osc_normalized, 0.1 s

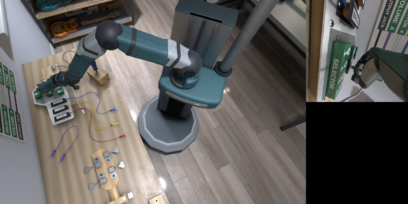R 294 -709 867, -30 -81 -51, 93 -37 5, 0, tips 16 36 106, 18 55 109, 6 45 63. Base. Camera 562 6 1712, -41 -12 -90, -35 94 3

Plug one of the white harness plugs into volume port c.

[0.001, -0.003, -0.008, 0.000, 0.000, 0.000, 1.00, 0.000, 0.000, 0.000, 0.000, 0.000, 0.000, 0.000, 0.000, 0.000, 0.000, 0.000, 0.000]
